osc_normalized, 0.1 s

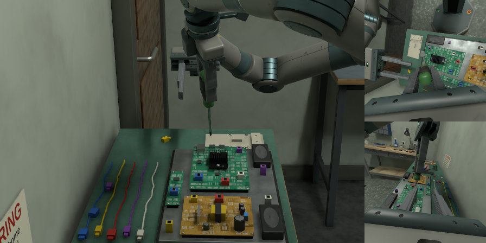R 605 -19 177, -3 94 -35, 100 4 0, 50. L 563 67 214, -3 -37 -93, -38 86 -33, 33. Base. Camera 497 1234 629, 10 -92 -39, -99 -10 -2

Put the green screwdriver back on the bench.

[0.017, 0.009, 0.012, 0.000, 0.000, 0.000, 0.21, 0.033, 0.025, -0.012, -0.098, 0.122, 0.245, 0.64, 0.000, 0.000, 0.000]
